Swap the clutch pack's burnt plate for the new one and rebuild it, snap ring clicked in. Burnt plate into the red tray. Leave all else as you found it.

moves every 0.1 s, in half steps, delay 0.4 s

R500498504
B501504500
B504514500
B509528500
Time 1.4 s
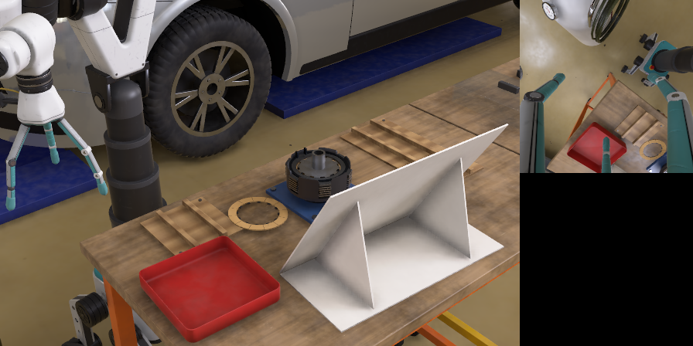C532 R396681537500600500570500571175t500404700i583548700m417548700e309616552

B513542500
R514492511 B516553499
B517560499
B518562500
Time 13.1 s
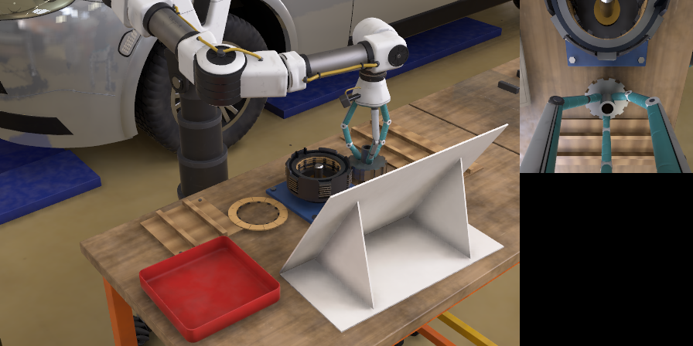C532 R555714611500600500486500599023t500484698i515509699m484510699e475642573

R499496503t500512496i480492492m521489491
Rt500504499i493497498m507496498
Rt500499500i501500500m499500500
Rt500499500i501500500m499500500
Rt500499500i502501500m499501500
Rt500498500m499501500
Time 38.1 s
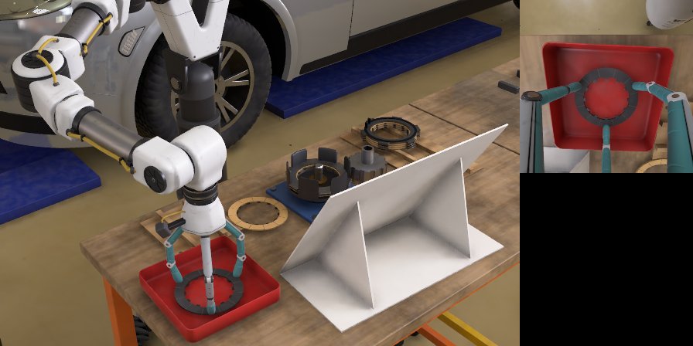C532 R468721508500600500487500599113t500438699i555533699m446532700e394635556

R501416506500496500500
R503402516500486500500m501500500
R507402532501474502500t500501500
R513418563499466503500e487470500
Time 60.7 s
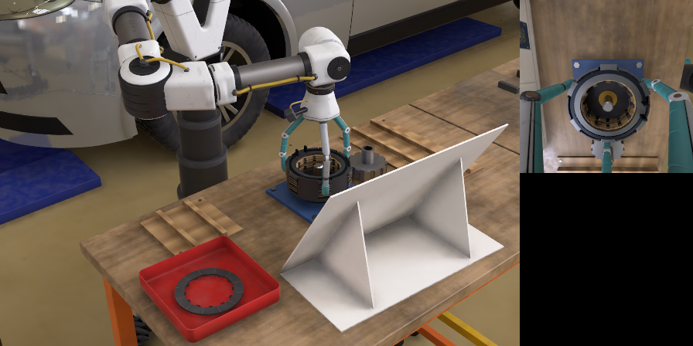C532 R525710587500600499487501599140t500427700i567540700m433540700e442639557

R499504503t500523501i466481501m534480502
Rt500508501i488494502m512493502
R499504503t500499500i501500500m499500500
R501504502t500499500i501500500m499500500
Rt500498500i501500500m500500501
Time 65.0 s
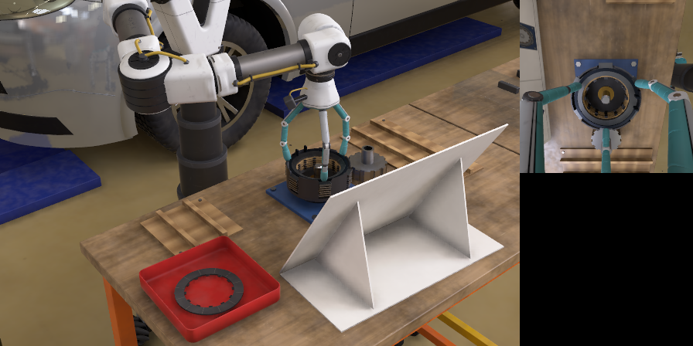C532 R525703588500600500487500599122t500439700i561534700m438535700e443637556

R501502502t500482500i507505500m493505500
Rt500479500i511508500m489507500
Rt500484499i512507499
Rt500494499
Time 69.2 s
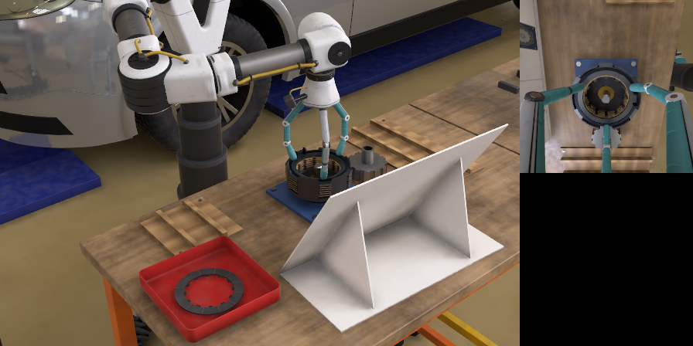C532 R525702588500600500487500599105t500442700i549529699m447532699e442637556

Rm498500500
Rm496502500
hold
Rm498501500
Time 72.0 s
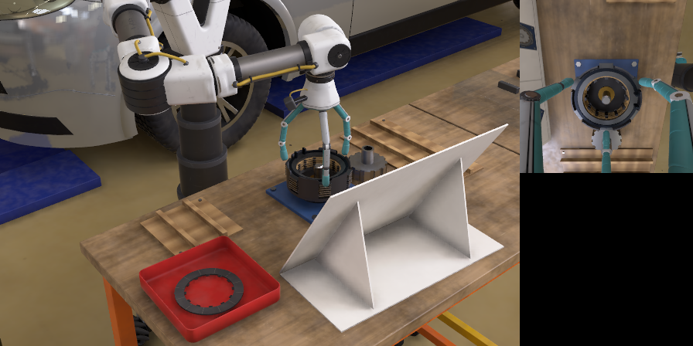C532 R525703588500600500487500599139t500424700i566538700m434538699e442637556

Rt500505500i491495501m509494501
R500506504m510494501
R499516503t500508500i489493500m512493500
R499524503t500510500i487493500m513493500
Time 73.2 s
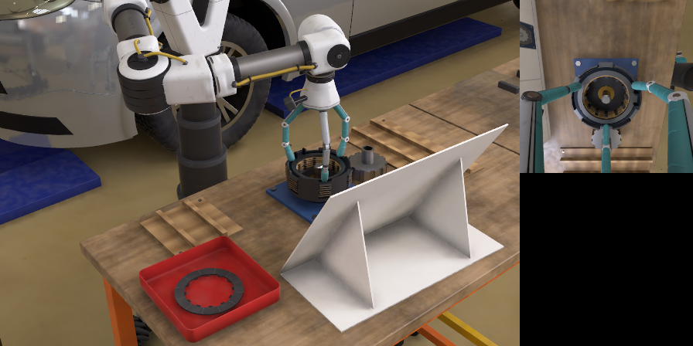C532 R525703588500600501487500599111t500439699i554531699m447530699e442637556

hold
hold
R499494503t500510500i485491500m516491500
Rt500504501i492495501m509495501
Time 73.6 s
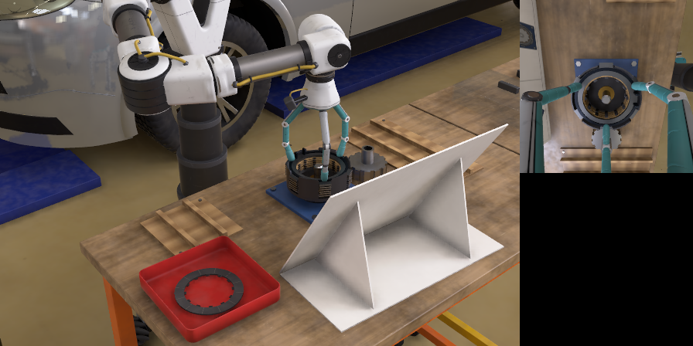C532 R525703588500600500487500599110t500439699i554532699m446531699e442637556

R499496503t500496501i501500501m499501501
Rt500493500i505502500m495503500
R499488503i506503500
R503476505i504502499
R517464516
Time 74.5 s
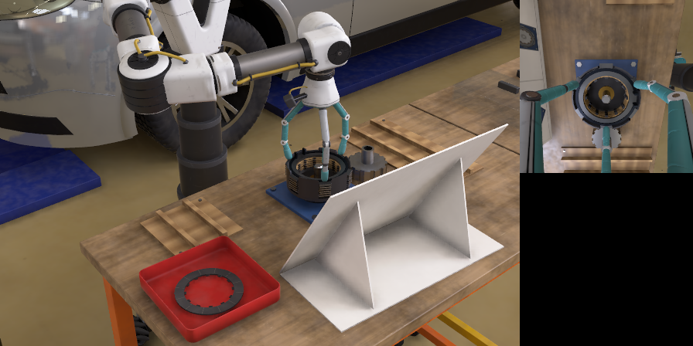C532 R525701588500600500487500599122t500433699i559534700m442534700e443636556

R598496581
R583502571
R566504557
R545508538
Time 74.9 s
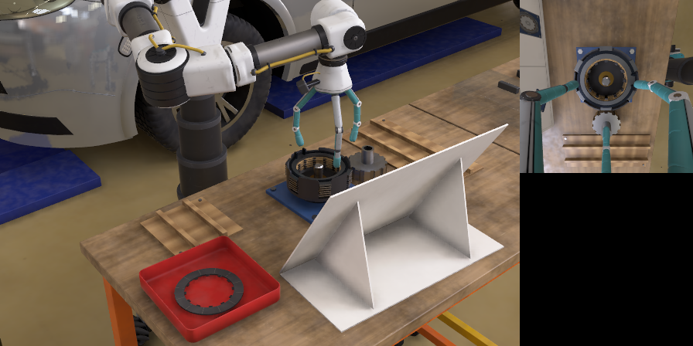C532 R533696595500600500487500599122t500432699i559534699m442534700e454635559

R528510526
R514512515
R506510508
hold
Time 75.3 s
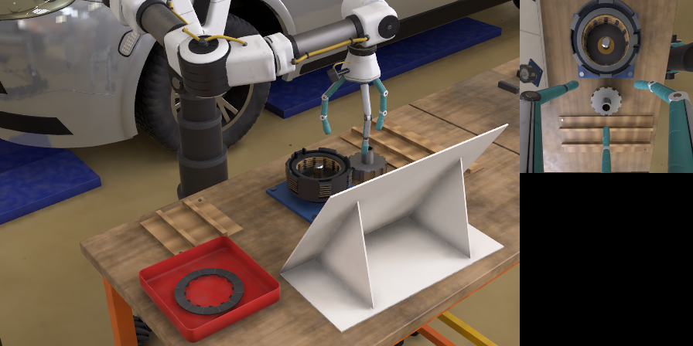C532 R549697607499600500487500599122t500432699i559534699m442534700e470634568

hold
hold
R504508507t500504500i497498500m502499500
R509520509t500509500i492495500m507496500
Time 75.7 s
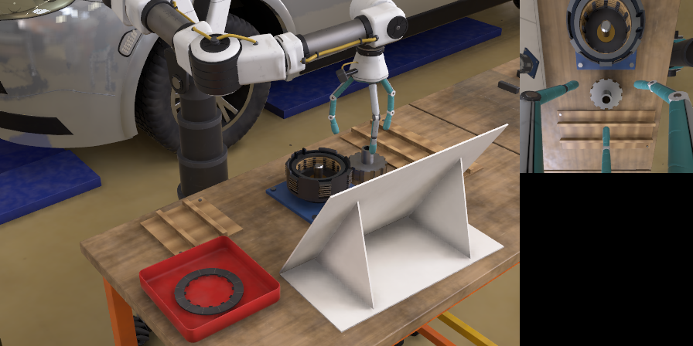C532 R553699610500600500487500599122t500432699i559534699m442534700e474635571

R512530512t500513500i489494500m510494500
R512532512t500513500i489494500m510494500
R510532511t500512500i489494500m510494500
R506532508t500512500i489494500m510494500
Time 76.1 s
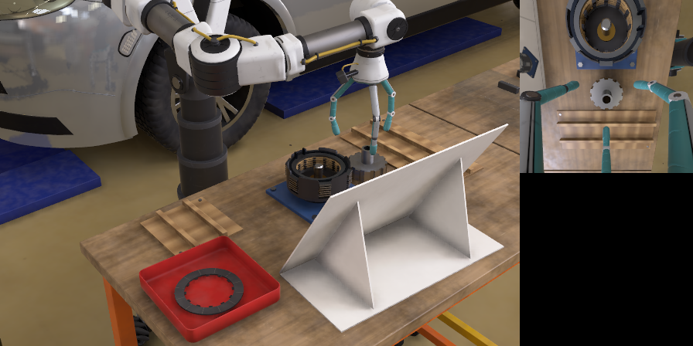C532 R553700610500600500487500599118t500435699i557533699m443533700e474635571

R503530505t500512500i489494500m510494500
R502528504t500512500i490494500m511494500
R501526502t500512500i490494500m511494500
R501524502t500510500i490494500m511494500
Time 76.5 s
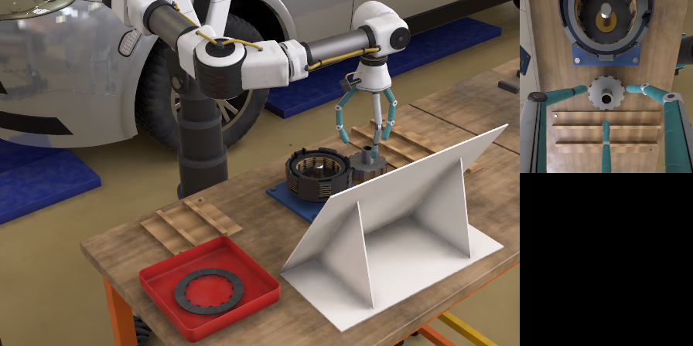C532 R555706612500600500487500599086t500452699i542524699m456525700e476638572

R499520503t500505500i496498500m504498500
R499516503t500502500i497498500m505497500
Rt500508498i491495498m510494497
Rt500501500i499499500m502499500
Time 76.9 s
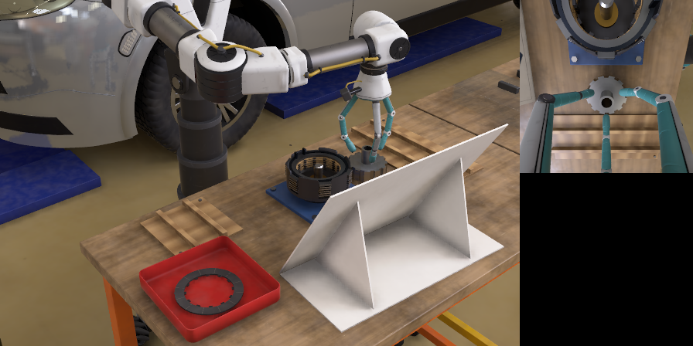C532 R556711612500600500487500599054t500468699i529517699m469518700e476641573

Ri501501501m499501501
Rt500496501
hold
Rt500502500i498498500m503498500
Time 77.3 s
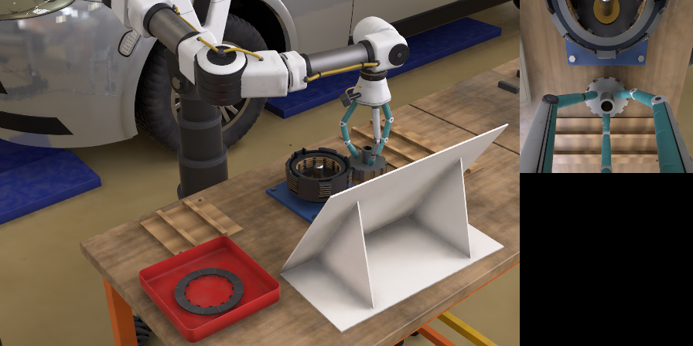C532 R555714612500600500487500599035t500476698i521512698m479512698e475642574

Rt500508500i493495500m508495500
Rt500511500i489494500m511493500
Rt500511500i489494500m511494500
Rt500501500i497499499m503499499
Rt500507497i488493495m512494495
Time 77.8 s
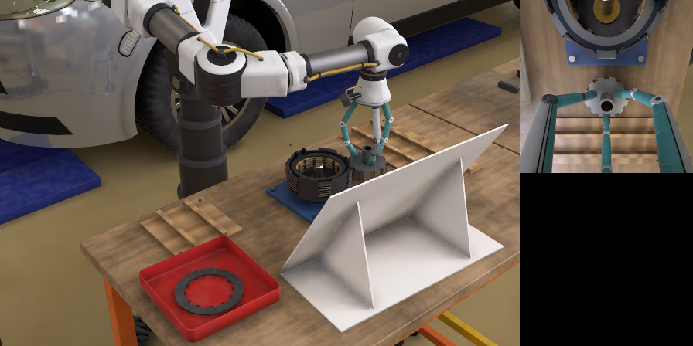C532 R555714612500600500487500599042t500473699i524514700m477514700e475642573

Rt500515494i478487490m521488490
Rt500519492i474485488m525486488
R499494503t500518493
R499480503t500511497i483488493m516492494
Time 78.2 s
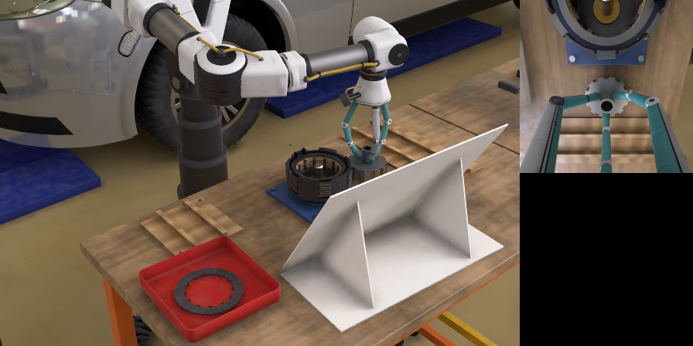C532 R555713612500600500487500599025t500481700i518510701m484509701e475642573

R499458503t500511497
R500432504t500513496i480487492m519491493
R500412504t500516494i477486490m521490491
R500398504t500518494i475485489m524489490
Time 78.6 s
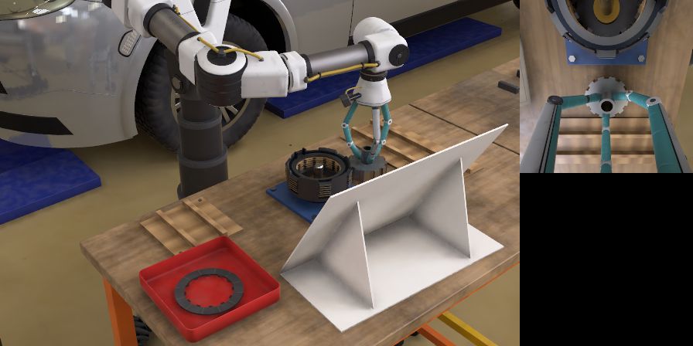C532 R555714612500600500487500599023t500482698i516510699m485508699e475642574

R496400500
R481412489i475484489
R462430472i475484488
R433452448
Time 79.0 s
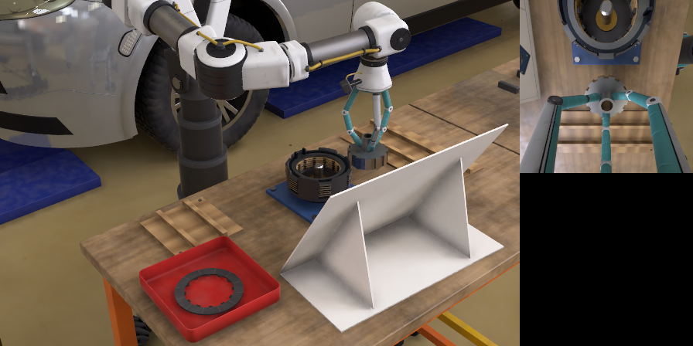C532 R555703612500600500487500599023t500482698i517510699m486508699e476638573

R410470430
R394486420500502500500
R392494419
R403498429
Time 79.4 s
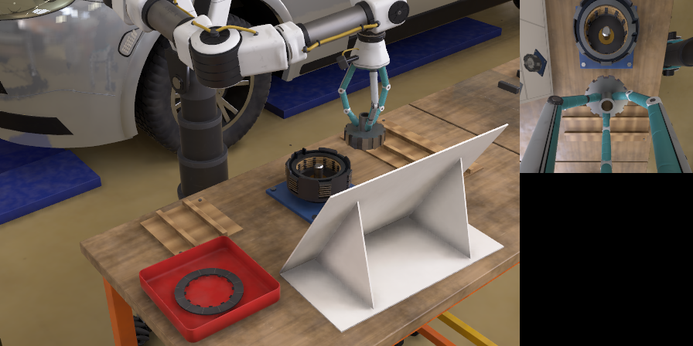C532 R552690609500600500487500599023t500482698i517510699m486508699e474631570

R420504441
R447510464
R471516481
R488514495
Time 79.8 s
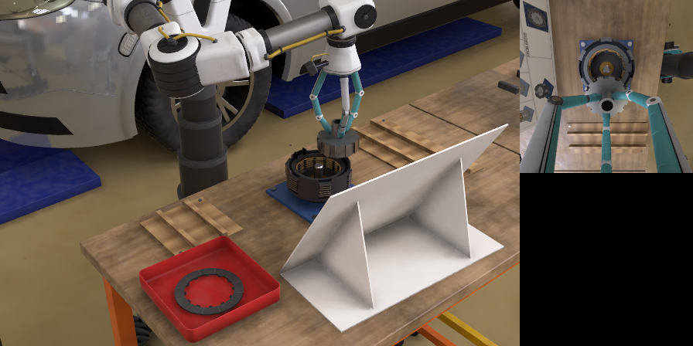C532 R534688595501600500488500599023t500482698i517509699m486508699e456631560

R498510501
hold
hold
R499496503
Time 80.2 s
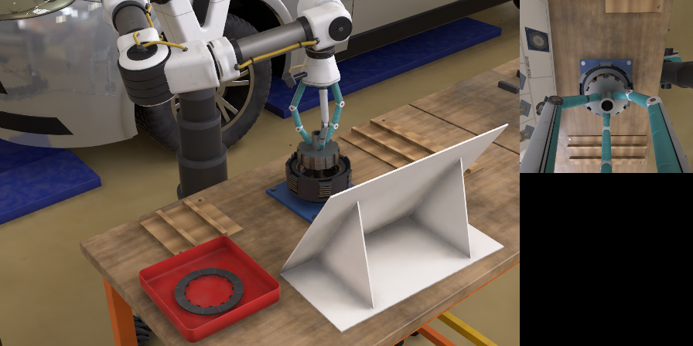C532 R525691589501600500488500599023t500482698i517509699m486508699e444632556

hold
hold
R504500503502504504500i474483488
R506506504501508506500
R506512504
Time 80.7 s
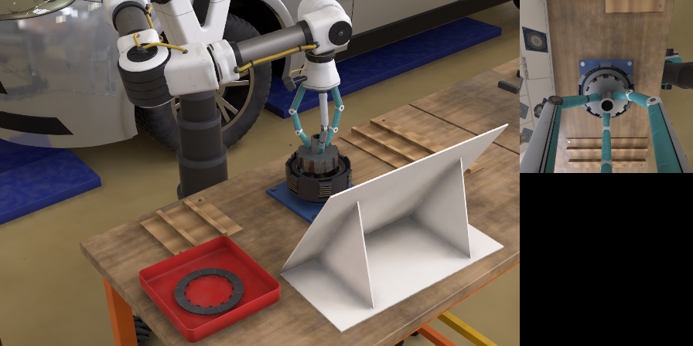C532 R525692588500600500488500599023t500482698i517509699m486508699e443633556

R504512505
R499512503500502500500
R499508503
R499504503
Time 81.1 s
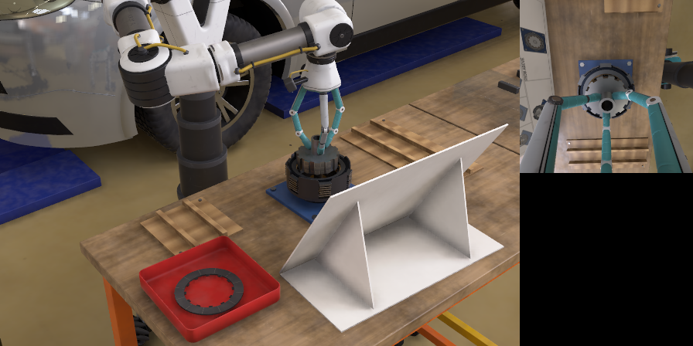C532 R525693588499600501490499599023t500482698i517509699m486508699e444633556

hold
hold
hold
R499502503
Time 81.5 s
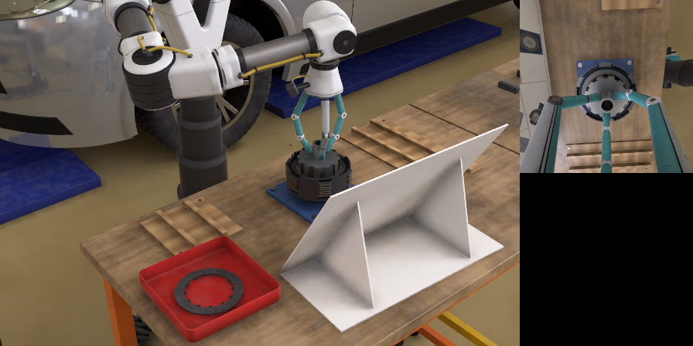C532 R525696588498600501492499600023t500482698i517509699m486508699e445635557

R499510503
R499518503
R499520503
R499518503
R499512503
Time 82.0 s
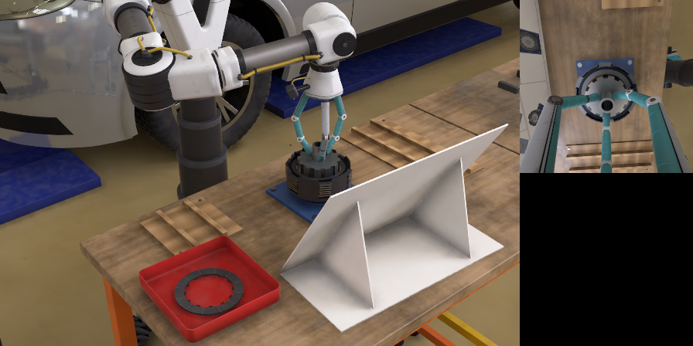C532 R525697588498600501492499600023t500482698i517509699m486508699e445635557

hold
hold
hold
R501498502t500509497i487491495m511494496
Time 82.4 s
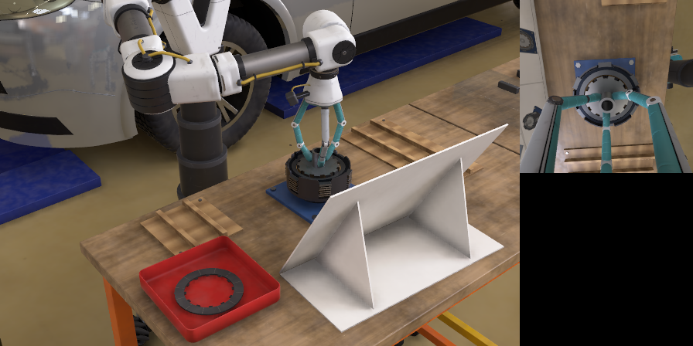C532 R525701588498600501492499600023t500482698i517509699m486508699e444637557

Rt500499500i500500501m500500501
Ri501500500m499500500
R500494504t500498500i501500500m499500500
R500482504t500498500i501500499m499501499
R500466504t500497500i501501499m498501499
R499444503t500491501i506504500m491505500
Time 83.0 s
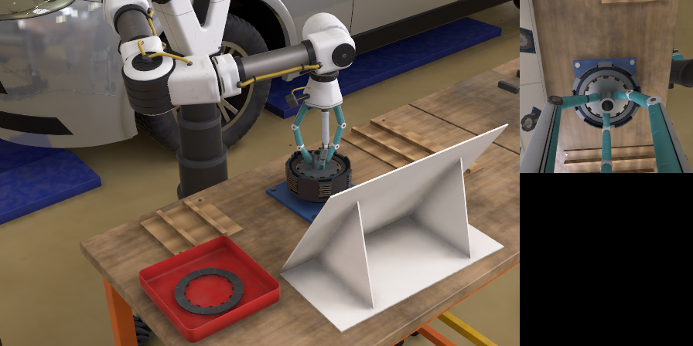C532 R525702588498600501492499600024t500482698i518510700m486509699e444637557

R499430503t500486501i510507500m486508501
R495418507t500483501i514508500m484509501
R489410514t500482500i515509500m484509500e498444492
R477408522t500482500i515509500m484509500e490430489
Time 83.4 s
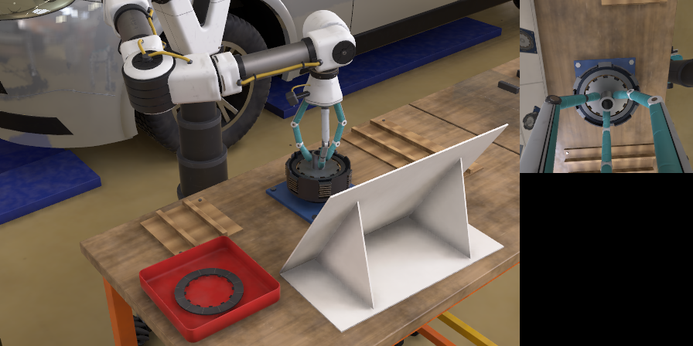C532 R525700588498600501492499600029t500479698i520511700m484510699e444636557

R471410527t500483500i515509500m484509500e483422488
R468424531t500483500i515509500m485509500e486430494
R471438527t500484500i515509500m485508500e481446494
R479456521t500484500i514508500m486508500e488462497
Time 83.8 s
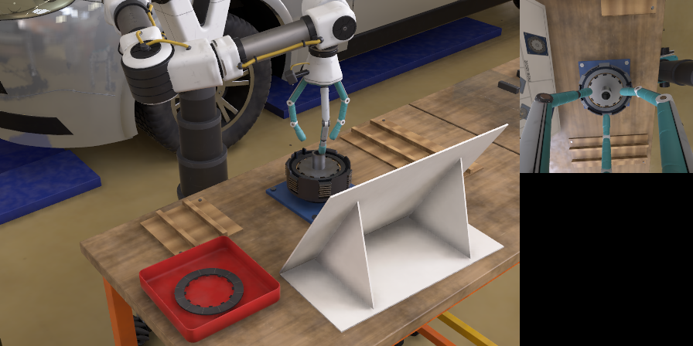C532 R525687589498600501492499600068t500459700i535520700m466520700e445630556

R486470516t500491500e488472497
R492480511e490476498
R494488510e493476499
hold
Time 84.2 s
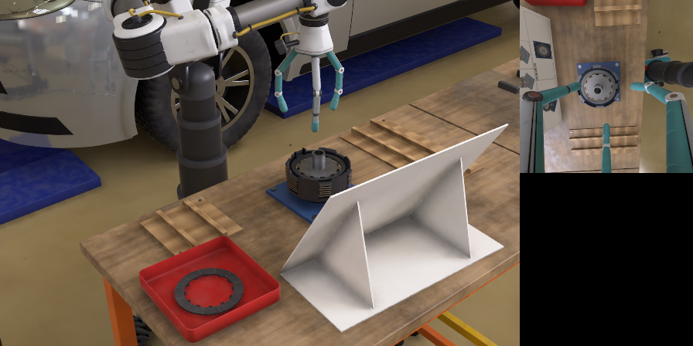C532 R520674593498600500492499600114t500435700i555532700m446532700e443617555

hold
hold
hold
hold
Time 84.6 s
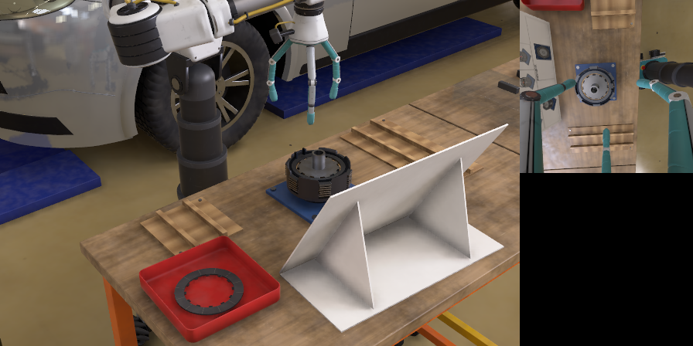C532 R518670595498600501492499600134t500426700i563537700m437537700e442613554

hold
hold
hold
hold
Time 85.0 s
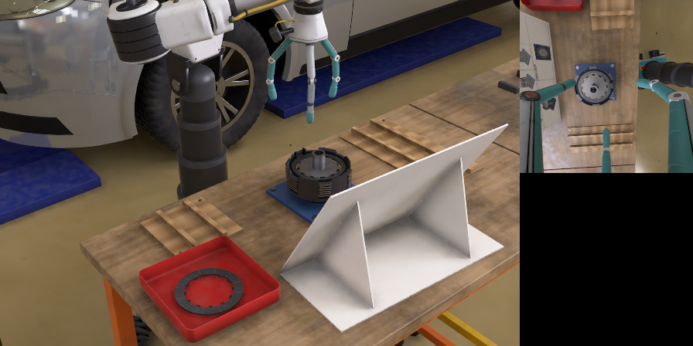C532 R518669595498600501492499600134t500426700i563537700m437537700e442611555

hold
hold
hold
hold
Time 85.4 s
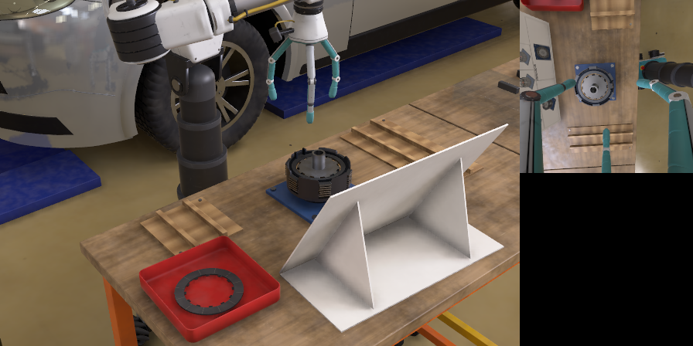C532 R518669595498600501492499600134t500426700i563537700m437537700e442612555

hold
hold
hold
hold
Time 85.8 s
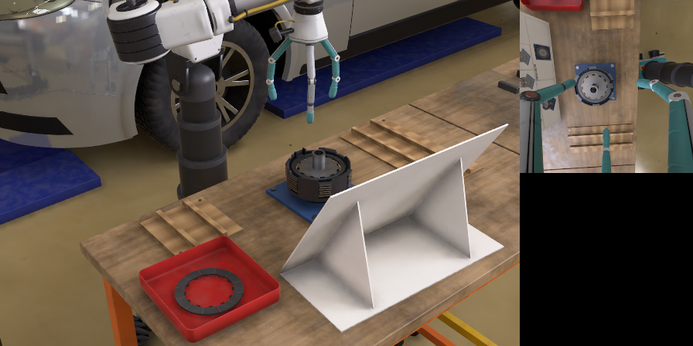C532 R518669595498600501492499600134t500426700i563537700m437537700e442612555

done
